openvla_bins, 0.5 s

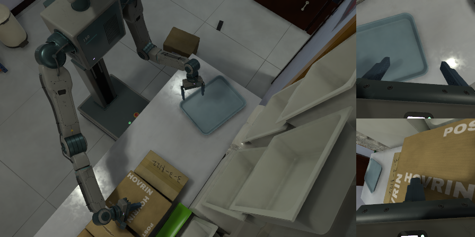R -205 451 1352, 71 -4 70, -25 92 30, 0. L 91 -139 1570, 7 70 71, -96 25 -16, 110. Camera 1614, 7 -34 -94

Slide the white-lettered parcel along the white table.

99 107 134 128 128 128 1 128 128 128 128 128 128 255
